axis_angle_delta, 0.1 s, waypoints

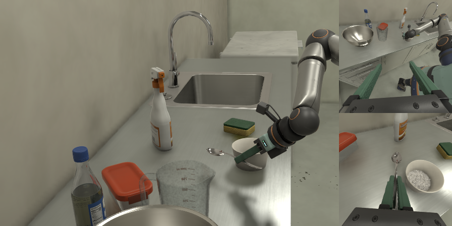R 321 -544 973, 24 -72 -65, -96 -26 -7, 8. L 333 42 1248, 8 -79 -61, -92 -29 25, 80. Camera 954 246 1499, -44 -83 -36, -87 49 -7

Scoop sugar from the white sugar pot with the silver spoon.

right position: -2.0 -0.8 4.0; rotation: 0.60 0.74 0.30 10.3; gripper: 0.0
left position: 0.0 0.0 0.0
